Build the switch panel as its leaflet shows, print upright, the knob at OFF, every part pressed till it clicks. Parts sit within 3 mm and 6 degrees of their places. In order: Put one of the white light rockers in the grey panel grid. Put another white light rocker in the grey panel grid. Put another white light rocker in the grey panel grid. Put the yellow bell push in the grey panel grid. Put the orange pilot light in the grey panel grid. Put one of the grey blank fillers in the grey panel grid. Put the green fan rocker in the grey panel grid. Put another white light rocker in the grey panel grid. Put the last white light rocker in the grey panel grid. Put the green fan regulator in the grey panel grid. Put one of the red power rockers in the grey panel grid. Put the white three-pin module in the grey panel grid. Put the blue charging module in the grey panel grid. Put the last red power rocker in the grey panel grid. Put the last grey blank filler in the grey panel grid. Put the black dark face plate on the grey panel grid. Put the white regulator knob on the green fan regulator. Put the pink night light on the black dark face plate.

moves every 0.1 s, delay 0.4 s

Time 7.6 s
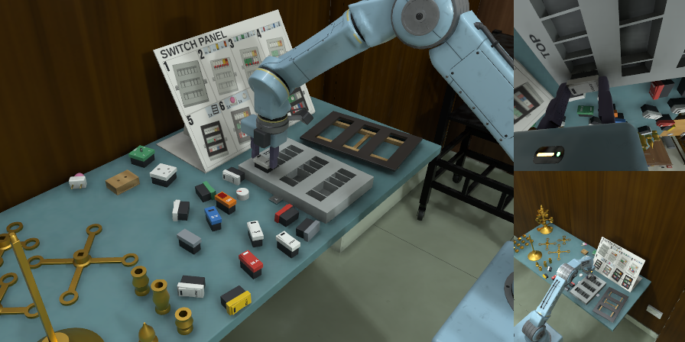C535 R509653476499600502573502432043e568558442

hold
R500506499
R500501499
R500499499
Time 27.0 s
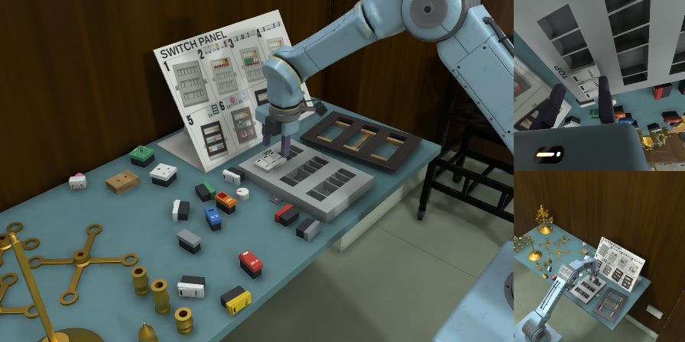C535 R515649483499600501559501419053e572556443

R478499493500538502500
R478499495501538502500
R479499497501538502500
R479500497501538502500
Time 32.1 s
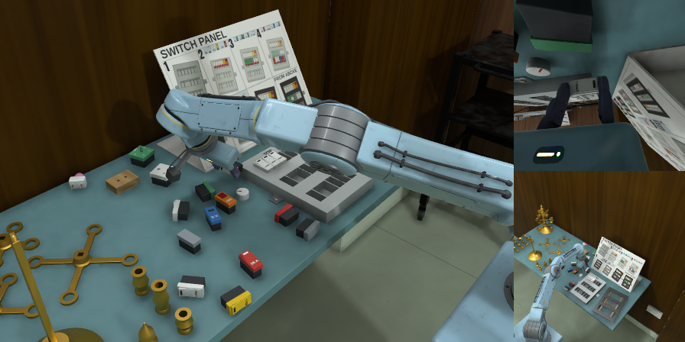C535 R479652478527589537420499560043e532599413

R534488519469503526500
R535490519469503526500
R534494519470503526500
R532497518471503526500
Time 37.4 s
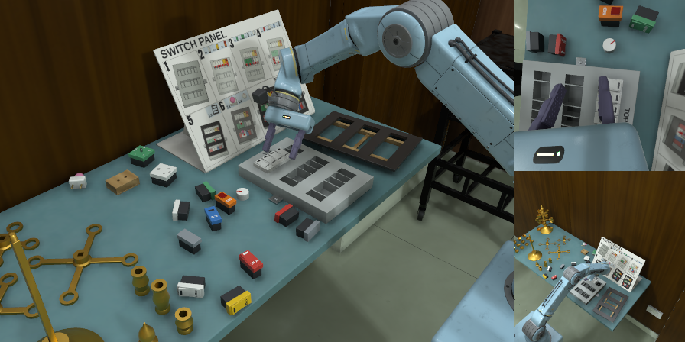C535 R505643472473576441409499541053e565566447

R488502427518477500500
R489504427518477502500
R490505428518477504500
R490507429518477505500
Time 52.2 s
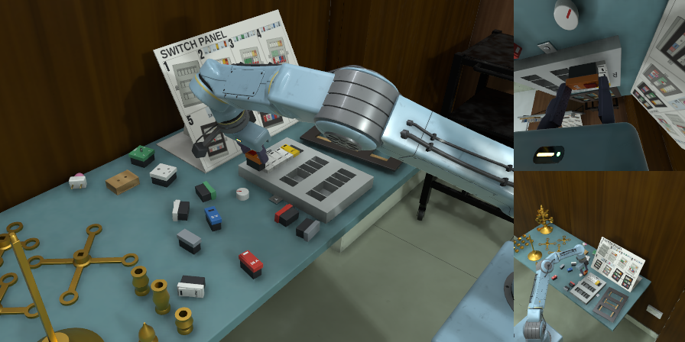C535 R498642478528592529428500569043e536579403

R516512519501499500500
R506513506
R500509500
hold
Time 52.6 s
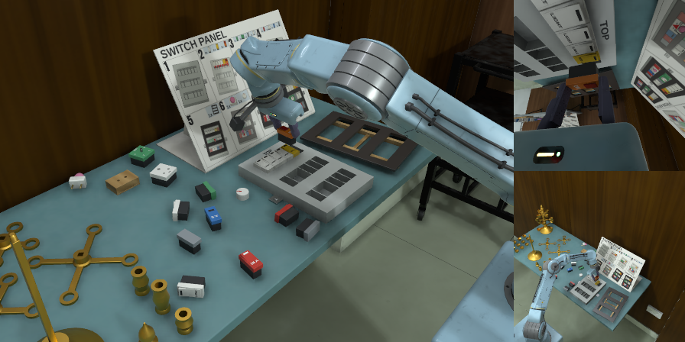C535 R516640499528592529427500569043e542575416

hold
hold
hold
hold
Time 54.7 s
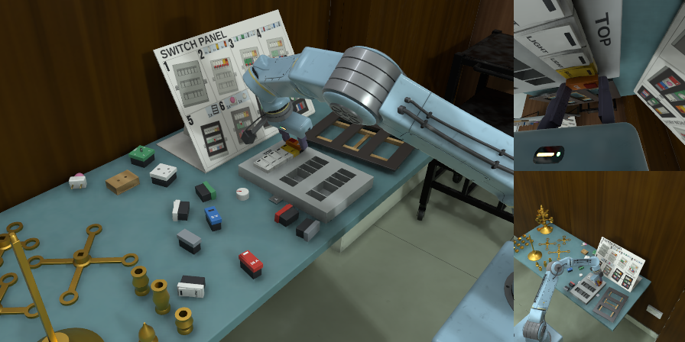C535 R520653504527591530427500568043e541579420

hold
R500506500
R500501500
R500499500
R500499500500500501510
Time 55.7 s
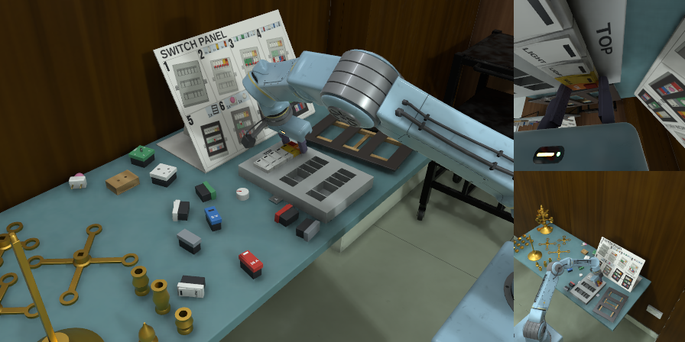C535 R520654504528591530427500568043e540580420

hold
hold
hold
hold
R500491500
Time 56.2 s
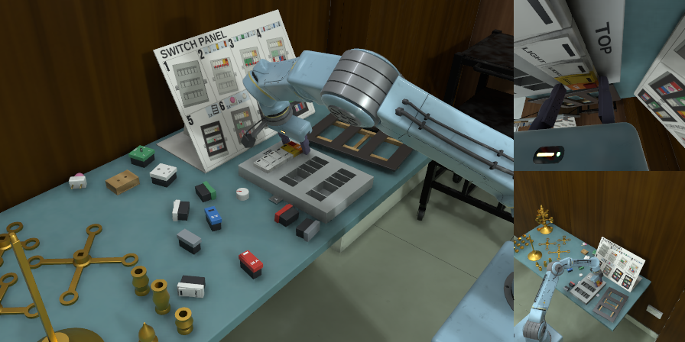C535 R519654504527592530427500568053e540580420

R498482498
R487475484498500502500
R475477469495499504500
R466481455494499505500
R462488448494499505500
R459493444494499505500
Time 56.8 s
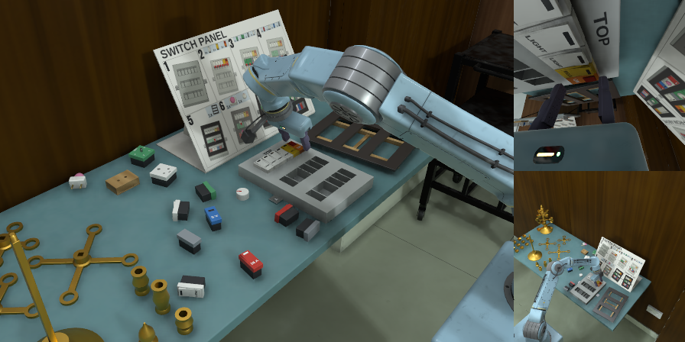C535 R519650504527592530427499568053e541578419

R459495442494499505500e495498471
R460497443494499505500e494501473
R459500443494499505500
R460501444494499505500
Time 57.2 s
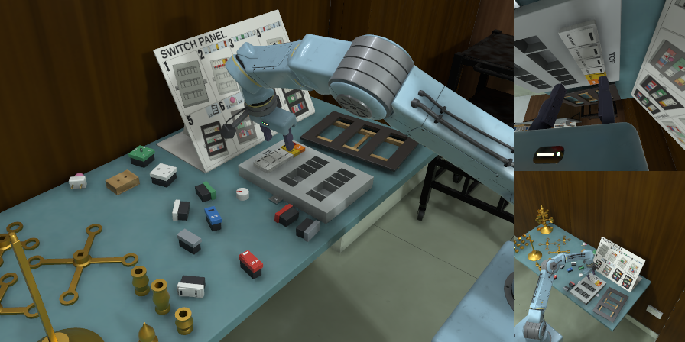C535 R506642486520595523426500567053e541572410

R460503443494498505500
R460505444494498505500
R461508445494499505500
R467510453494499505500
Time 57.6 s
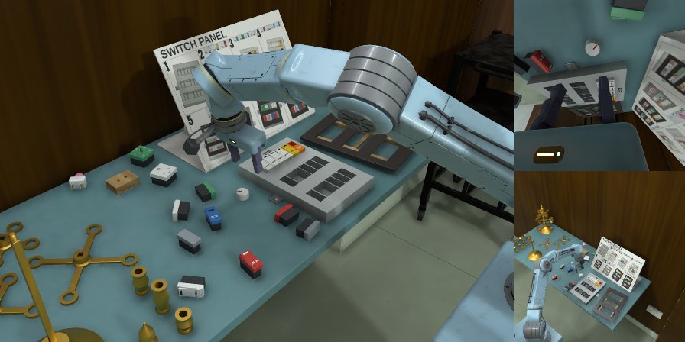C535 R488641461513598514425500566053e539572399

R473512462495499504500
R483512476496499503500
R491511488
R497506496499500502500
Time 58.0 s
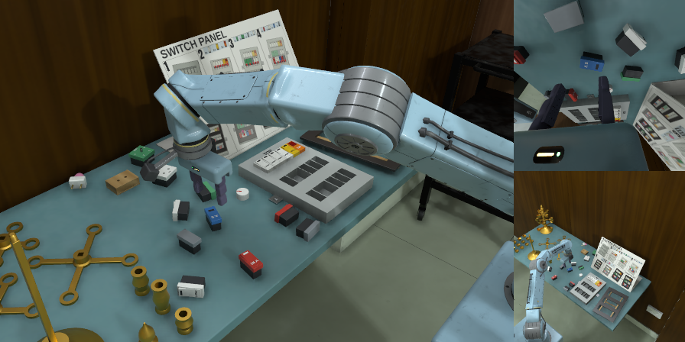C535 R471643437505600506424500565053e536576391

hold
hold
hold
hold
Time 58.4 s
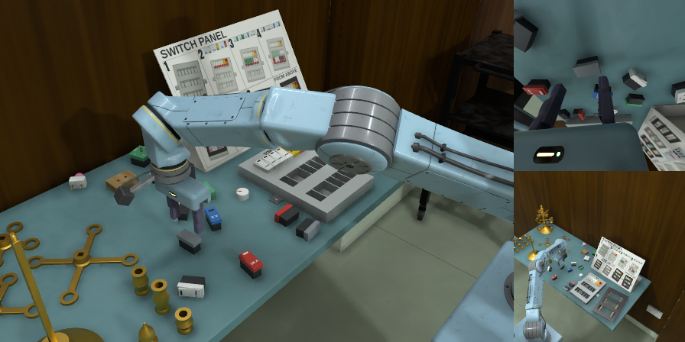C535 R463648425501600500423501563053e534581389

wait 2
R500504502
R500510503500499500500
R501517503500498499500
R502521503
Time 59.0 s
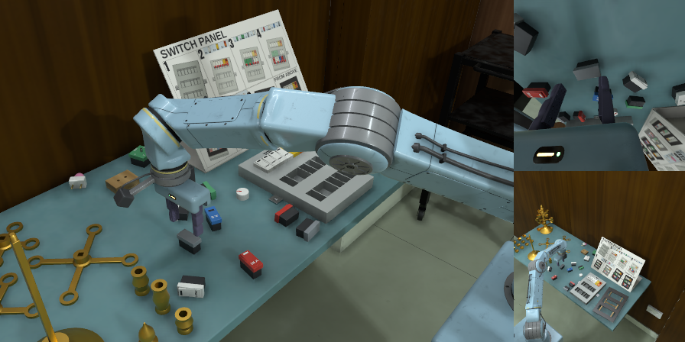C535 R463648424500600500423500564053e534581388

R501518502
R501511501500500500495
R501505500
R501502499
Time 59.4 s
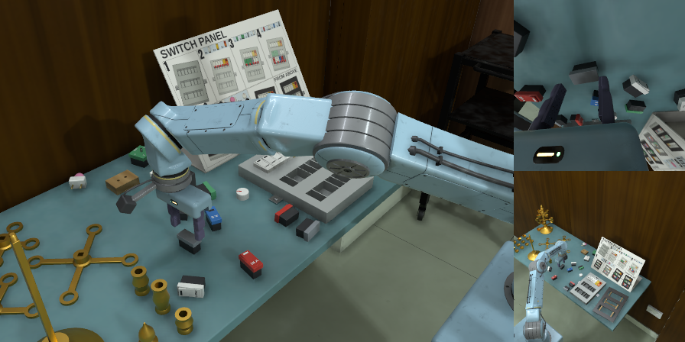C535 R463653425500600500422500562053e533583389

hold
hold
R500500500500500500485
hold
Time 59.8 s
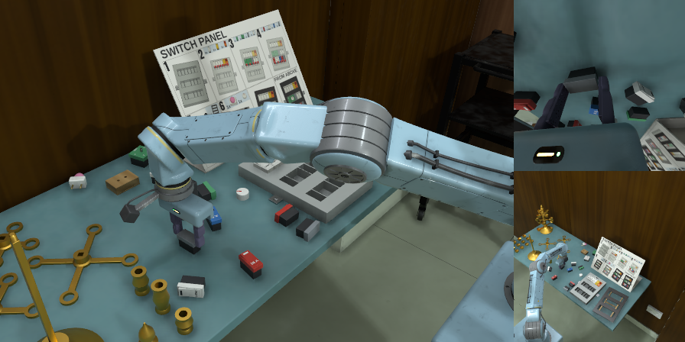C535 R463658426501600500422500562048e532585389

hold
hold
hold
hold
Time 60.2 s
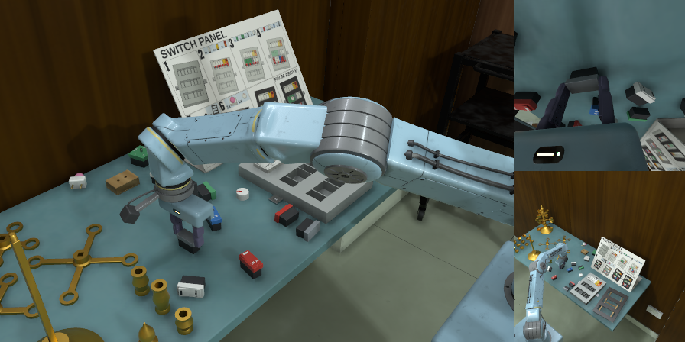C535 R463658426501600500422500562045e532585389

hold
hold
R500492500
R502484502
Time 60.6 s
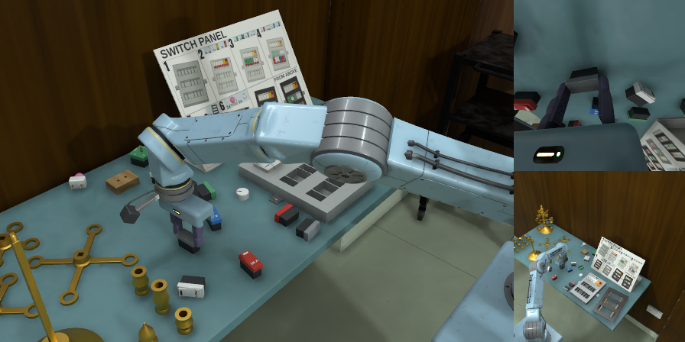C535 R463658426501600500422500562043e532585389

R513478512
R526477524500501500500
R537479534499502500500e516468506
R542483539499502500500
R545488541500502500500
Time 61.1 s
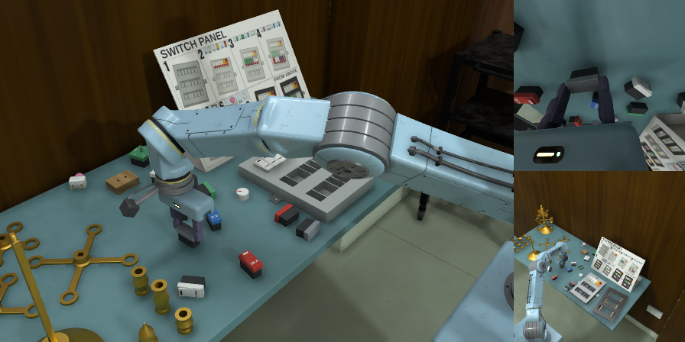C535 R464653426501600500422500562043e533583389

R545490541
R546492542500501499500
R546494542500502499500
R546496542
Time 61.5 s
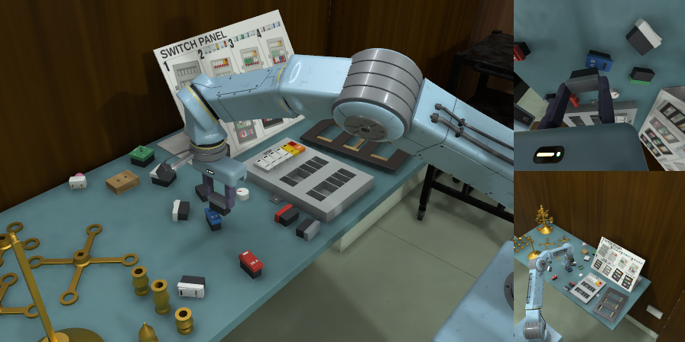C535 R480645442500600499423500564043e540570392

R546497542500502500500
R545500542
R544503541500502500500
R537508535
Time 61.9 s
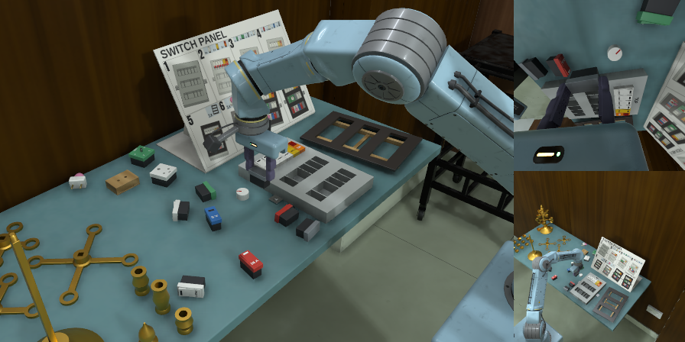C535 R500642460500600499425501566043e547560401

R528512526
R516514514501501499500e498507509
R506513505
R500508500
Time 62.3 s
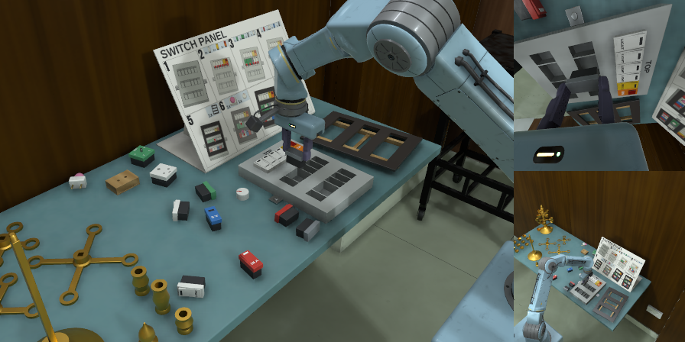C535 R520642478500600499426500568043e553555412

hold
hold
R499500499
hold
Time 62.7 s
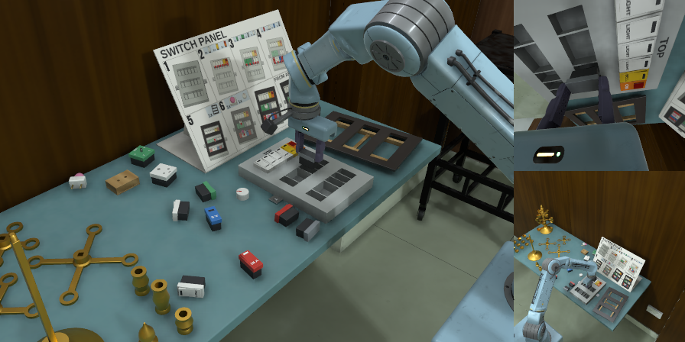C535 R526648483501600500427500568043e554557418

hold
hold
hold
hold
R500501500500500501500
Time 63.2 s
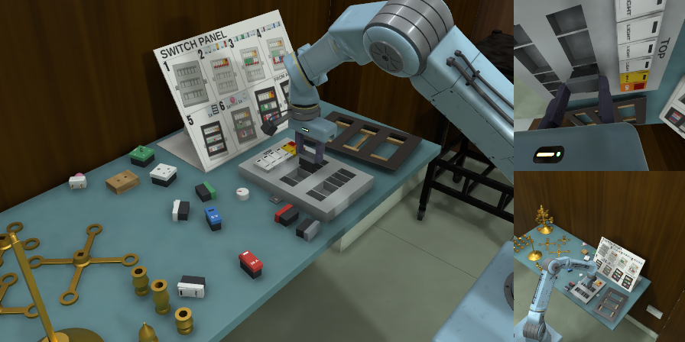C535 R526648483501600500427500568043e553558418

R500503500500500502500
R500506500
R500508500
R500509500
R500507500
R500505500
hold
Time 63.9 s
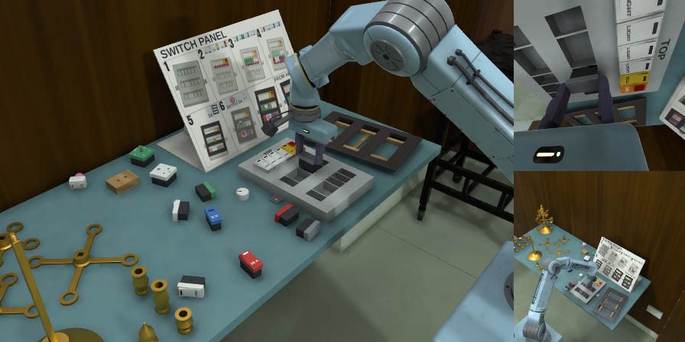C535 R526650483499600500427499568043e554558418

hold
hold
R500507500
R500513500
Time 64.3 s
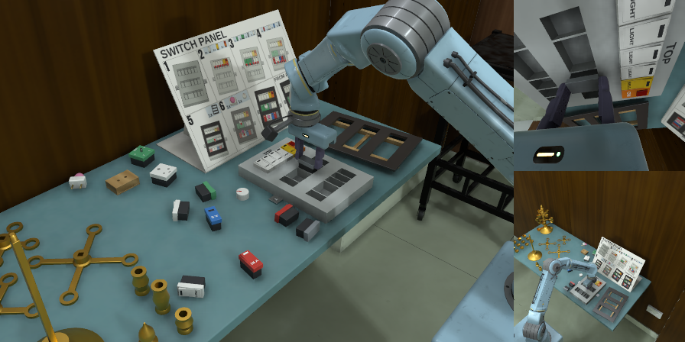C535 R526652483499600500427499568043e553559419

R500516500
R500516500
R500516500
hold
hold
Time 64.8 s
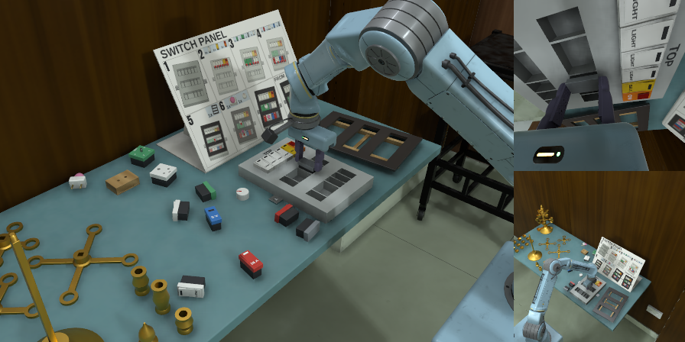C535 R526654483499600500427499568043e552560419

R500506500
R500501500
R500499500
R500498500500500501510
R500498500500500501509
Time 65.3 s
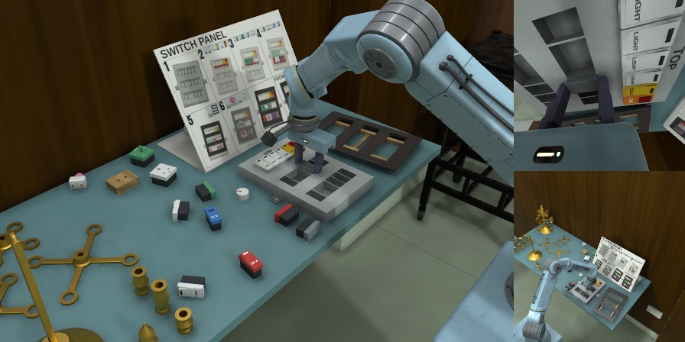C535 R525655483500600500427500568043e552561420

hold
hold
hold
hold
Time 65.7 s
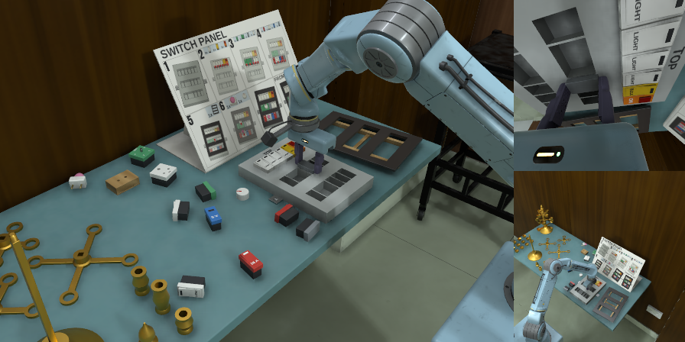C535 R525655483499600500427500568043e552561419

R500493500
R497485500499500500500
R485478498495503505500
R471478495491506509500
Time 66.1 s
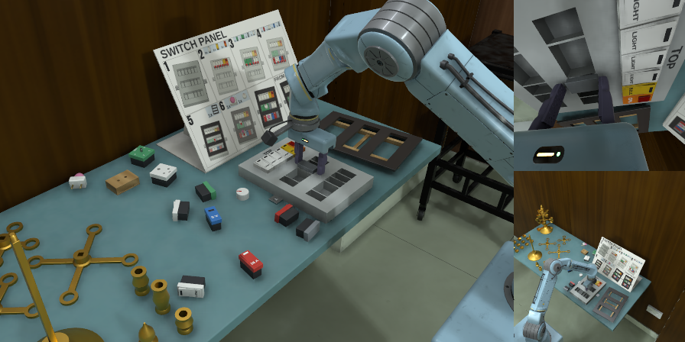C535 R525655483499600500427499568053e552560419

R459483493488508512500
R449491490486508515500
R446498489486508515500
R445500488487509516500
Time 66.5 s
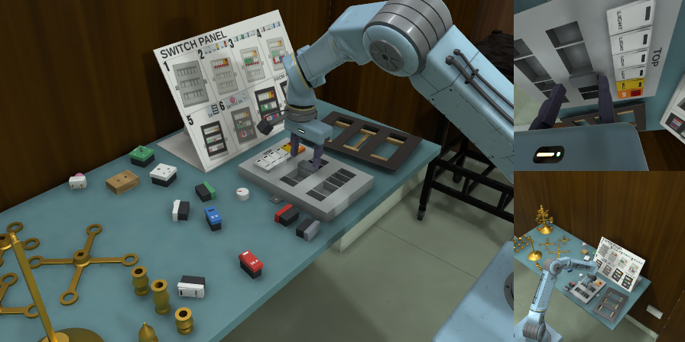C535 R521648482494600495429499571053e554558420

R444503487488509516500
R446506488489509517500
R454510490490508516500
R464511492492507513500e491519507
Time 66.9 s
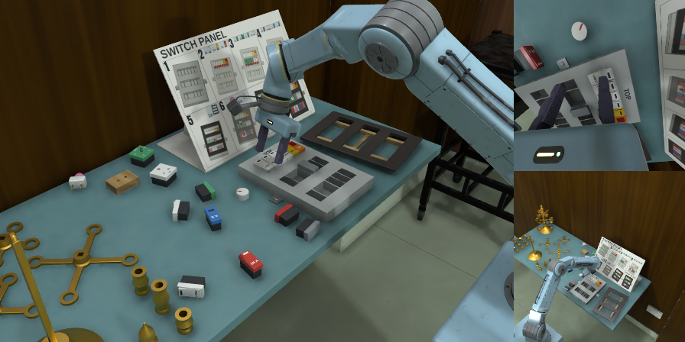C535 R500644478472594478438500579053e554562426

R477511495494505510500e493515504
R488511497497503507500e497509504
R496507500
hold
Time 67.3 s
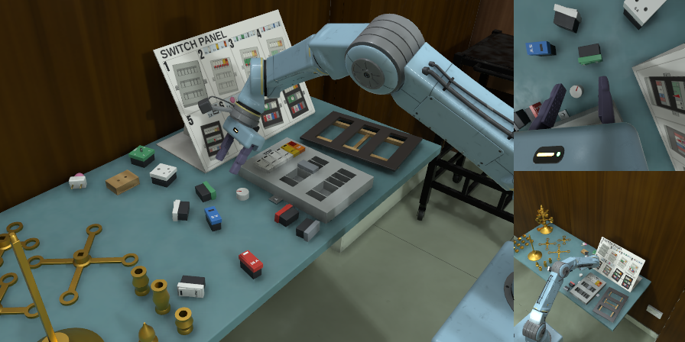C535 R478647473449580469448501586053e550571431

hold
hold
hold
hold
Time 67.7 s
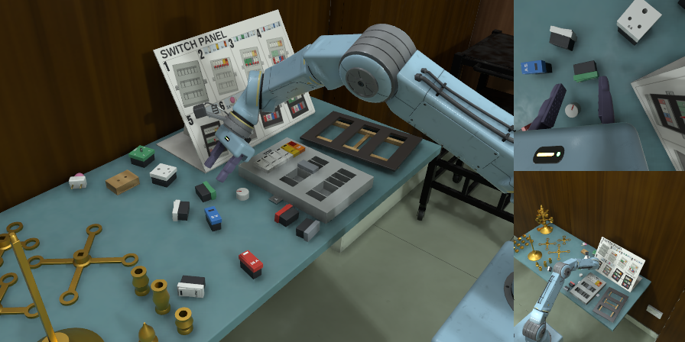C535 R473650472441574468452500588053e548575432

hold
R500503499
R499507498
R497514496499500500500
R496518495
R495518496
R494515496
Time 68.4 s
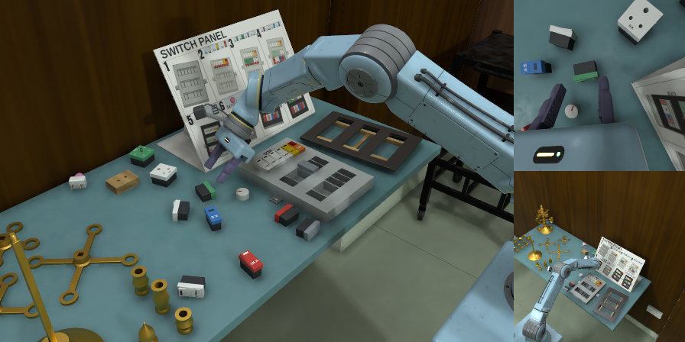C535 R473651472441574468452500588053e548575432

R494511497
R497506498500500500495
hold
R500501499
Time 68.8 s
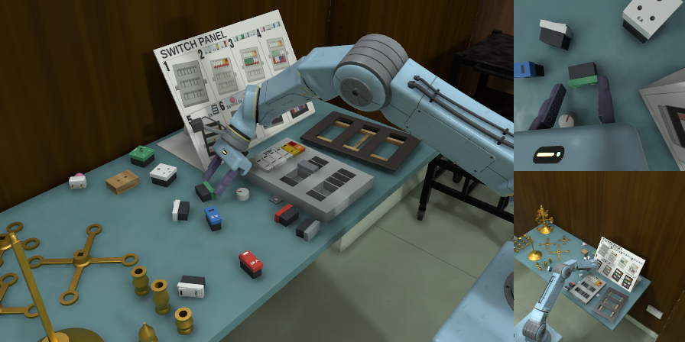C535 R471659470441574467452501588053e546579433

R500500499500500500485
hold
hold
hold
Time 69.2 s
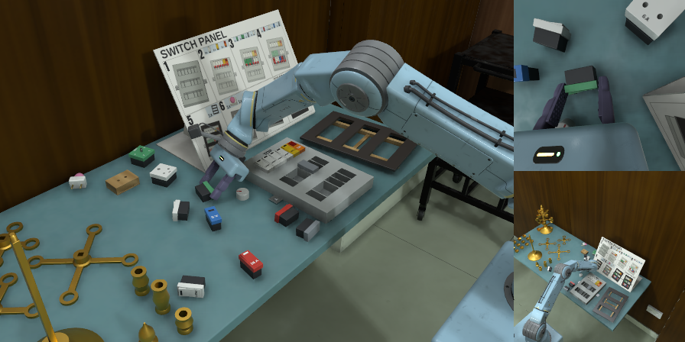C535 R470661469441574467452501588048e545582433

hold
hold
hold
hold
